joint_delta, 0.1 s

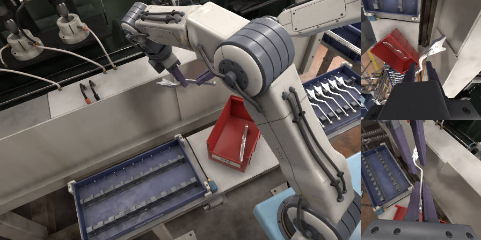R joints -38 26 97 38 17 133, 733 221 316, 43 56 -71, 79 -61 0, 4. L joints 20 31 75 20 77 75, 759 273 319, 7 -33 -94, 98 18 1, 24. Torso joints 748. Camera 239 444 846, 58 -16 -80, -41 -91 -11

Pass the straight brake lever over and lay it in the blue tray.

R500500501503499497496 L495502521501476497500
